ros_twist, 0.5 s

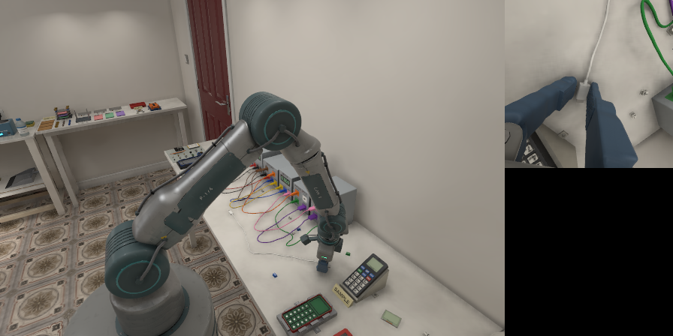R 584 -1 14, 14 22 -96, 75 61 25, 22. Base. Camera 45 -533 776, 41 78 -47, 87 -49 -5

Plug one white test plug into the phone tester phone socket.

twist: {linear: {x: -0.003, y: 0.005, z: 0.002}, angular: {x: 0.07, y: 0.06, z: 0.01}}
gripper: {position: 0.019}
cmd_vel: {linear: {x: 0.000, y: 0.000}, angular: {z: 0.000}}
